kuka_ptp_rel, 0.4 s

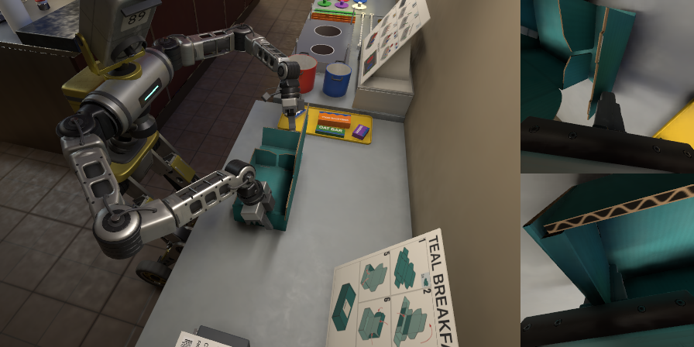R joints 83 45 -92 103 65 -73 61, 515 -181 20, 37 1 -93, -2 100 0, 9. L joints 85 54 -87 97 101 -57 45, 511 159 77, 24 -51 -82, -2 85 -53, 0. Torso joints 317. Base. Camera 616 -636 753, -18 64 -74, 96 27 0

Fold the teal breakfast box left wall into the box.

R: GRIP(8.4)
L: PTP_REL {A1 0.30, A2 -0.03, A3 0.35, A4 1.02, A5 -0.82, A6 0.57, A7 1.46}
L: GRIP(4.0)
